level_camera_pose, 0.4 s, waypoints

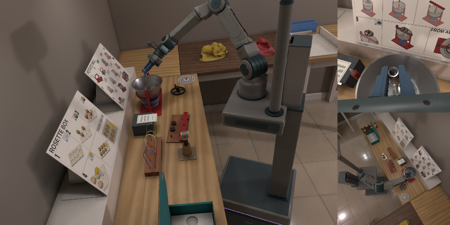R -245 746 1510, -73 61 -29, -37 0 93, 16. Base. Camera 995, -7 58 81, 99 13 0
R439687627427561471463500593016 B500500500

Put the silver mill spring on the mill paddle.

R439698627427561471463500593000
